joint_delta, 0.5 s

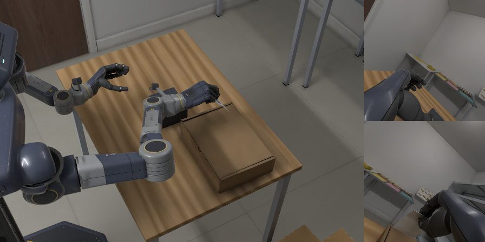R joints 9 89 -110 75 1 -64 110, 706 2 197, 74 1 -67, 67 -1 74, 0, tips 15 39 123, 23 51 125, 6 52 124, -10 43 56, -22 42 51. L joints 89 55 -133 128 -53 -71 166, 466 233 183, 91 -35 -21, -40 -89 -23, 70, tips 15 -4 125, 21 -89 126, 4 -89 126, -13 -89 122, -28 -91 108. Torso joints 555. Base. Camera 96 -1000 1380, 29 60 -75, 90 -44 0

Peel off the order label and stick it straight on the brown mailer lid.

R493500500495502498497500t501507498i499496498m500498498r500500500l500500500 L506506499498501506508499t500499500i500500500m500500500r500500500l500500500 B505403496
